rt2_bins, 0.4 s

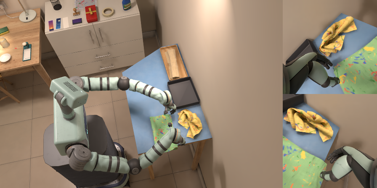R 621 -173 57, -37 17 -91, 89 -20 -40, 37, tips 13 14 104, 18 64 105, 3 64 105. L 625 38 61, -39 -5 -92, -91 -11 40, 37, tips 13 -15 105, 18 -64 105, 3 -64 105. Base. Camera 431 -734 1616, 2 53 -85, 98 -19 -9

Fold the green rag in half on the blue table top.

0 127 122 149 126 120 142 130 128 128 128 128 128 128 128 128 128 123 126 150 128 125 121 130 128 128 128 128 128 128 128 128 128 128 128 128
